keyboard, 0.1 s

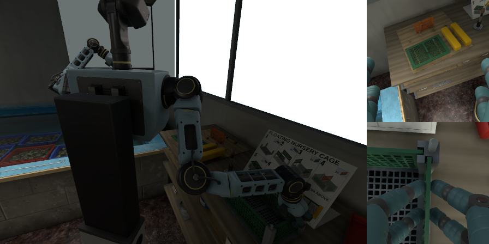R 427 540 457, 41 90 13, 42 -6 -91, 3, tips 18 -9 131, 19 10 131, -19 7 131, -19 -12 131. L -363 52 1112, 78 60 17, 8 17 -98, 112, tips 19 66 131, 19 -66 131, -19 -66 131, -19 66 131. Base. Camera 641, 1 34 94, 100 -2 0

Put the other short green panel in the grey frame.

R> r18 z21 thumb 0 -6 0 index 0 6 0 middle 0 7 0 ring 0 -6 0
